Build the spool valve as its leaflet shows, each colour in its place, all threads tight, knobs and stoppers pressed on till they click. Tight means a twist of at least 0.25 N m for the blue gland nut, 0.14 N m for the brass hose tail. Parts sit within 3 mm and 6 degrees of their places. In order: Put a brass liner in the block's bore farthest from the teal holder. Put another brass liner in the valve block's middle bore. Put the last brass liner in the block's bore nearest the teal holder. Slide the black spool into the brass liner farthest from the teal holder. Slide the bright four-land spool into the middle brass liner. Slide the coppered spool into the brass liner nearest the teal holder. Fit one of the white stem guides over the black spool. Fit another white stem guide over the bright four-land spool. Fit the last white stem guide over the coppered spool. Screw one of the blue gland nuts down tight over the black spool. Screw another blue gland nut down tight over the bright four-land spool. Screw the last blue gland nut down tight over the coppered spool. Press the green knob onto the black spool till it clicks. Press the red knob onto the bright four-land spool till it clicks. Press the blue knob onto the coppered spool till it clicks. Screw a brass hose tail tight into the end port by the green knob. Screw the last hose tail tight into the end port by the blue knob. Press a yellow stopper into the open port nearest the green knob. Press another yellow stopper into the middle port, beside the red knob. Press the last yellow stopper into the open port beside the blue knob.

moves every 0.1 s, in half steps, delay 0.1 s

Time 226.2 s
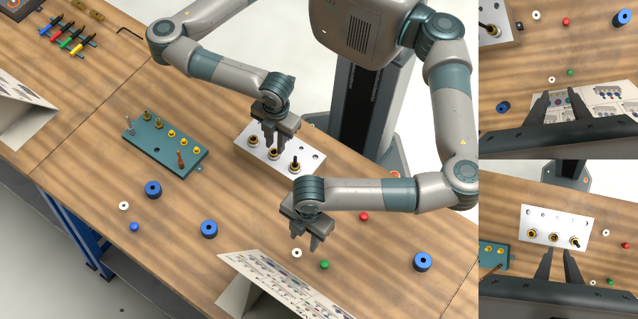C560 R505891481500600500579500439026e440831529 L524891409500600500578500437048e609825416

R345490552500550500500
R345492552500550500500
R345494552502550501500e439498627
R345494554502550501505e449496629
R345498554499550502500e457498621
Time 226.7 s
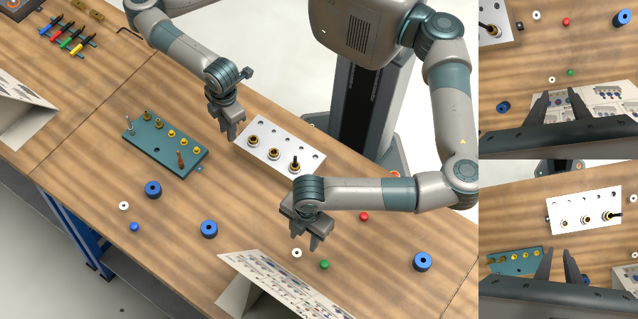C560 R473889492501600500553500415026e423831557 L524891409500600500578500437048e610825416

R345500552499550502503e465504617
R345504552499550502500e475504607
R343506551499550502500e480502598
R345508552501550502500
R345508552501550502500
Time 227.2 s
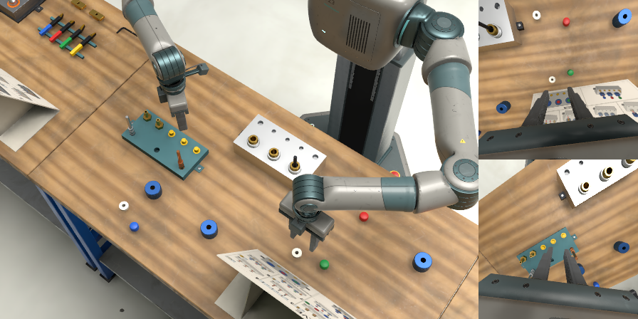C560 R439890503500600500518500402029e416831582 L524891409500600500578500437048e609825416

R345510552499550502500
R348512550499546502500
R363516546499536502500
R386518540499526502500
R422522527
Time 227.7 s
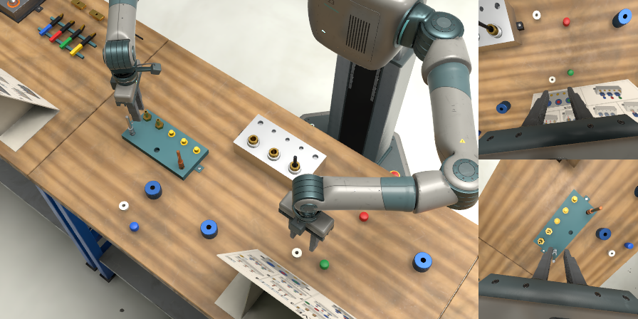C560 R408893513501600500486500401029e415832597 L524891409500600500578500437048e609825416

R457522515
R482518506
hold
hold
hold
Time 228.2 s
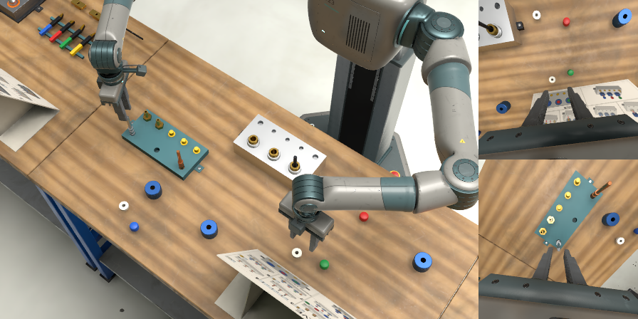C560 R399897516500600500481500402029e415834600 L524891409500600500578500437048e609825416

hold
hold
hold
R506498500
hold
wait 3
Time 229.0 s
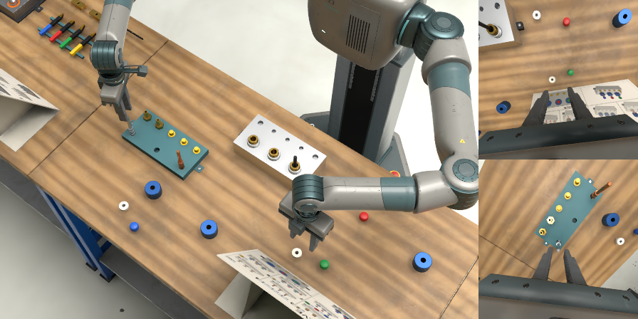C560 R400897516500600500481500402029e415834600 L524891409500600500578500437048e609825416

R504510499
R506524500
R506540500
R504550501
R502548501
R501540502
